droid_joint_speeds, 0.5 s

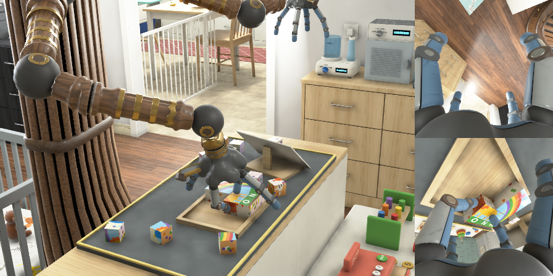R joints 67 71 -106 89 92 -63 -64, 670 -358 65, 5 39 -92, 10 91 39, 45, tips 0 -33 179, 132 0 168, 0 32 180, -133 0 167. L joints 14 65 60 81 -58 -112 9, 575 755 289, 0 0 -100, 0 -100 0, 195, tips 0 110 179, 110 0 179, 0 -110 179, -110 0 179. Torso joints 467. Base. Camera 1180 -1656 801, -38 85 -37, 92 39 -4

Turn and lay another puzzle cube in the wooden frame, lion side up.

[-0.01, 0.00, 0.00, 0.01, -0.01, 0.00, 0.03, 0.76, 0.000, 0.000, 0.000, 0.017, 0.000, -0.012, 0.000, 0.000, 0.000, -0.017, 0.000, -0.013, 0.00, 0.00, 0.00, 0.00, 0.00, 0.00, 0.00, 0.00, 0.000, 0.000, 0.000, 0.000, 0.000, 0.000, 0.000, 0.000, 0.000, 0.000, 0.000, 0.000, 0.000, 0.000, 0.000, 0.000]
